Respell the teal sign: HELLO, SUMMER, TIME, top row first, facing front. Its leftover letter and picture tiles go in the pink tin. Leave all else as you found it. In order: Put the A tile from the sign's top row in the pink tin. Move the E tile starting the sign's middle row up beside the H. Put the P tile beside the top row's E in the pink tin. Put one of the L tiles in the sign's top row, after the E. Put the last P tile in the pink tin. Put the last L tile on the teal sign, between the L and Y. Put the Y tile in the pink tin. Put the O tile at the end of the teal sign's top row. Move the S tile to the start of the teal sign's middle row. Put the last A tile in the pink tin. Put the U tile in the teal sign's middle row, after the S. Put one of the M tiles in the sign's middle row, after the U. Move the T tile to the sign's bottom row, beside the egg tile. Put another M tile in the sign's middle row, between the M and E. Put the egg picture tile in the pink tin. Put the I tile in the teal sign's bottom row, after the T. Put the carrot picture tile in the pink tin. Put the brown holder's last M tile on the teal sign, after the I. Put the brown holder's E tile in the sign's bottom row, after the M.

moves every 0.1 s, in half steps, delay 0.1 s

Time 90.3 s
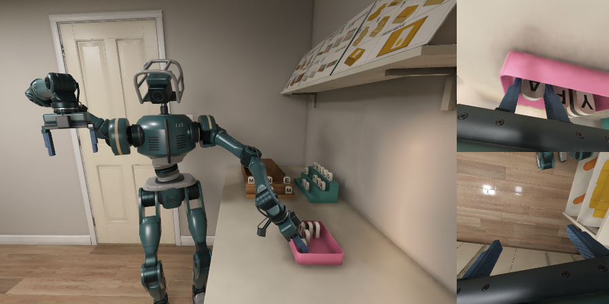C512 R375533416500600500595500532110e318482465 L567618408560580497504500600042e528557482

hold
L497498499
L493490499
L487478500
L479468502
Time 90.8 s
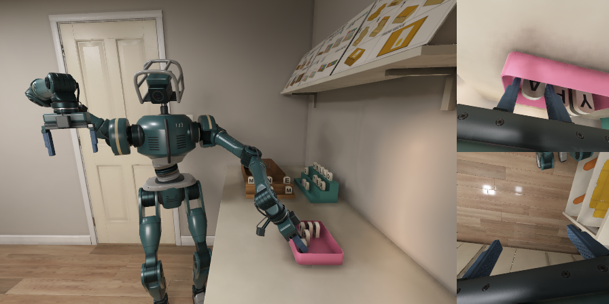C512 R375533416500600500595500532110e318482465 L566616408560580497504500600041e528557482

L471460505500498500500
L469458527499492503500
L469458554499482503500
L472464583499472503500
L474468605499464503500
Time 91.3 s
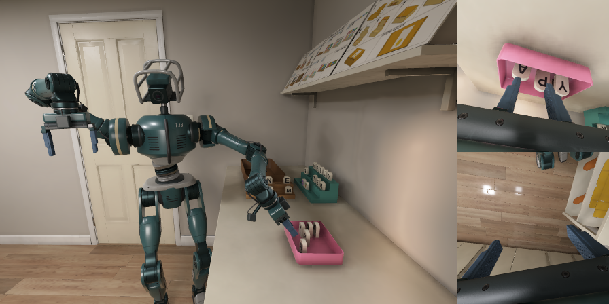C512 R375533416500600500595500532110e318482465 L557605416559580502495501600041e534553488

L480474622497458504500e546486566
L482480630497452504500e546472569
L484484633497450504500e543460572
L486488634498450505500e536474581
L488492638499450507500
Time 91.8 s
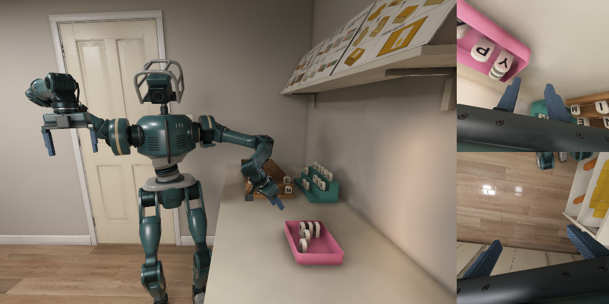C512 R375533416500600500595500532110e318482465 L552599451552583522455505589041e547547506

L490494637498450505500
L490494637500450504500
L489494635500450504500
L491496634498450505500
L491498634498450505500
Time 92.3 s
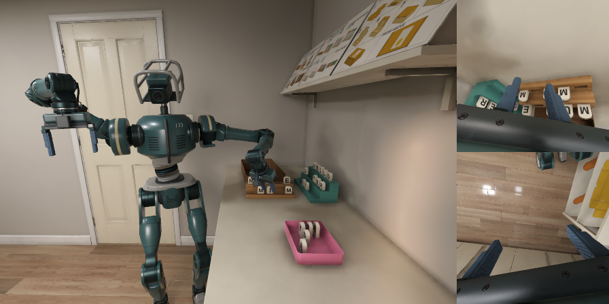C512 R375533416500600500595500532110e318482465 L550597488534585540420504560041e554542534

L492498631497450504500
L491498630497450504500
L492498623498454505500
L494498608497460504500e454440592
L495498588497468504500e455458572
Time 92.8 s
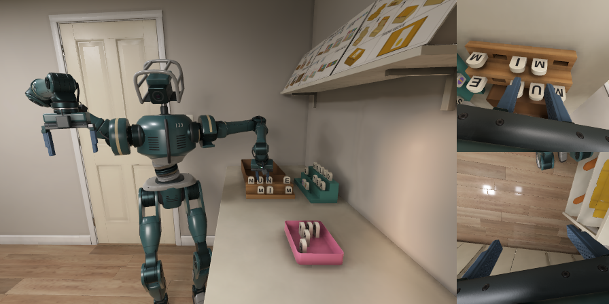C512 R375533416500600500595500532110e318482465 L548597523511588547402501519041e548526565

L496498564499478503500
L498500537
L501500511500498500500
hold
hold
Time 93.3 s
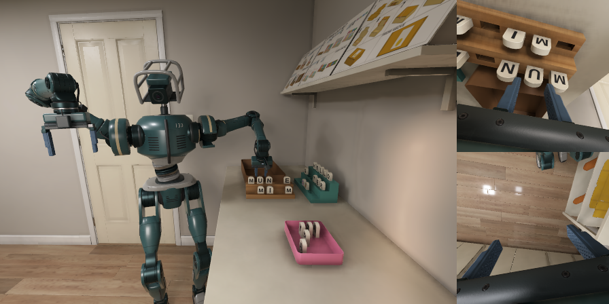C512 R375533416500600500595500532110e318483465 L547597535503588547400500506041e540518577

L499516507
L499530516503498501500
L499534521
L500534518
L500524513
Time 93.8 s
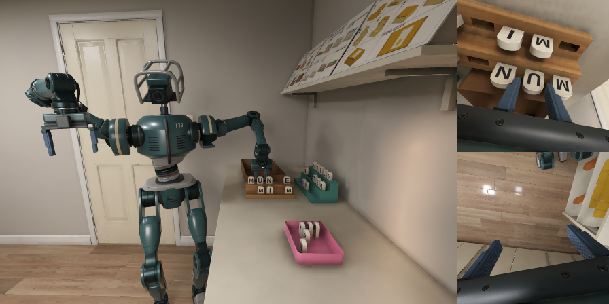C512 R375533416500600500595500532110e319483465 L547603538502588548400500505041e541518577

L499514507
L500506504
L501502502500500500484
hold
hold
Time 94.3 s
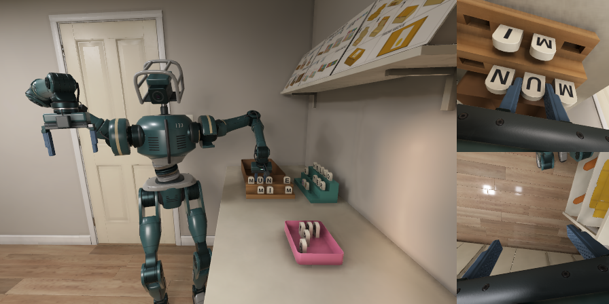C512 R375533416500600500595500532110e319483465 L547606540502588548400500505036e541518576

hold
hold
L499492498
L499480498
L500466500
L503452501500502500500
